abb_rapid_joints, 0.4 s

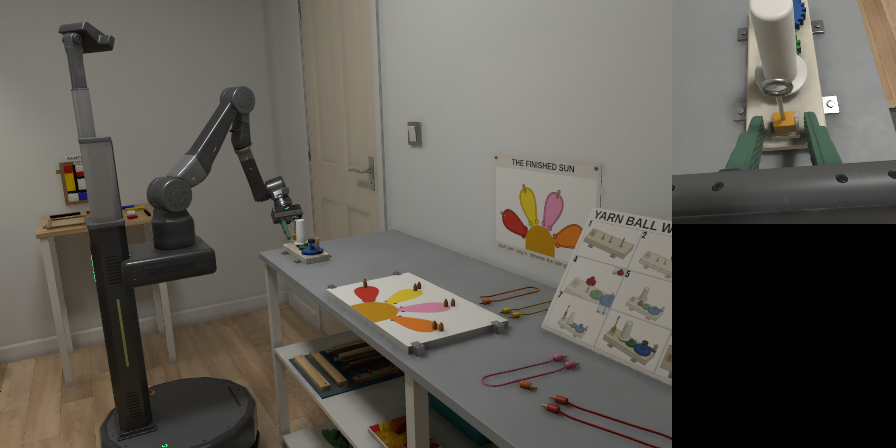R joints -19 53 108 -56 54 -22, 484 -53 54, 0 -71 -71, -100 1 0, 38. Torso joints 472. Base. Camera -228 -1999 551, 40 89 -22, 90 -42 -6
MoveAbsJ [-18.6,52.9,108.0,-56.2,53.5,-22.3], vmax, fine, tool0;
g_MoveTo 37.8;
Set_torso [472.4];
Set_base [0.0,0.0,0.0];

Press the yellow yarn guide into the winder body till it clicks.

MoveAbsJ [-21.6,49.8,107.0,-51.5,56.8,-25.5], vmax, fine, tool0;
Set_base [0.1,0.0,0.0];
